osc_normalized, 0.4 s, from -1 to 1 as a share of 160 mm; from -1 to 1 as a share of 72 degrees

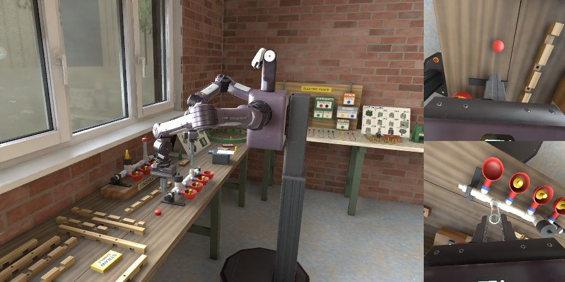R 452 24 191, 0 0 -100, -48 88 0, 24. L 460 359 101, 0 0 -100, 100 -2 0, 0. Base. Camera -128 1502 692, 29 -92 -27, -95 -30 2

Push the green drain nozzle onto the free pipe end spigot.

[0.107, -0.164, 0.123, -0.001, -0.042, -0.028, 0.17, 0.000, 0.000, 0.000, 0.000, 0.000, 0.000, 1.00, 0.000, 0.000, 0.000]
